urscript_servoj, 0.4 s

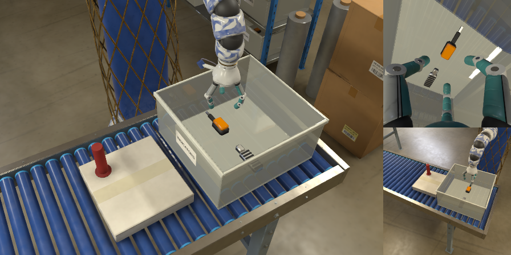R joints 22 5 -35 19 -68 -34 -100, 681 -51 961, 0 -1 -100, 0 100 -1, 78, tips 0 -47 146, 40 23 147, -41 23 146. Torso joints 823. Camera 1404 -637 1818, -57 37 -73, 53 85 1
servoj([0.3756, 0.0895, -0.6143, 0.3370, -1.1930, -0.5867, -1.7378])
rq_move(116)
set_thumb([0.000, -0.047, 0.146])
set_index([0.040, 0.023, 0.147])
set_middle([-0.041, 0.023, 0.146])
set_torso([0.823])

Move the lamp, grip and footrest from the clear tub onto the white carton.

servoj([0.4078, 0.0829, -0.5583, 0.3038, -1.0638, -0.5500, -1.6601])
rq_move(115)
set_thumb([0.000, -0.047, 0.147])
set_index([0.040, 0.024, 0.147])
